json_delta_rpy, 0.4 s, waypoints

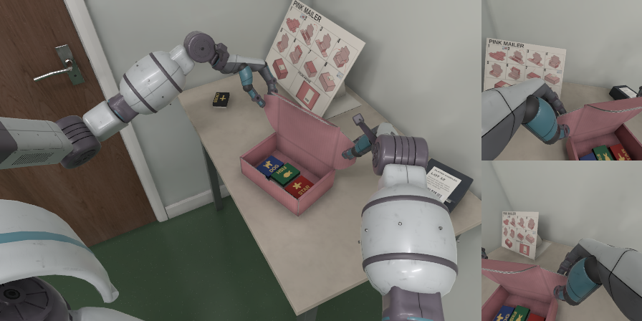R 793 -162 187, 2 62 -79, 100 -8 -5, 23, tips 22 36 153, 29 79 155, 6 80 155. L 815 160 184, -7 -61 -79, -100 6 4, 22, tips 22 -37 153, 29 -78 155, 6 -80 154. Base. Camera 150 -449 864, 45 52 -72, 70 -72 -7

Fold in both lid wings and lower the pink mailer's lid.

{"right": {"position": {"x": 1.2, "y": -1.2, "z": -0.6}, "rotation": {"roll": -0.1, "pitch": -0.1, "yaw": -0.1}, "grip": 0.08, "thumb": {"thumb_x": 0.1, "thumb_y": 6.1, "thumb_z": -0.2}, "index": {"index_x": 0.0, "index_y": -9.5, "index_z": -0.1}, "middle": {"middle_x": 0.0, "middle_y": -7.4, "middle_z": 0.0}}, "left": {"position": {"x": 1.2, "y": 0.0, "z": 0.4}, "rotation": {"roll": 0.0, "pitch": -0.1, "yaw": 0.1}, "grip": 0.07, "thumb": {"thumb_x": -0.3, "thumb_y": -6.8, "thumb_z": 0.2}, "index": {"index_x": 0.2, "index_y": 9.2, "index_z": 0.0}, "middle": {"middle_x": 0.0, "middle_y": 7.6, "middle_z": 0.0}}, "base": {"forward": -0.9, "left": 0.0, "turn_left": 0.0}}
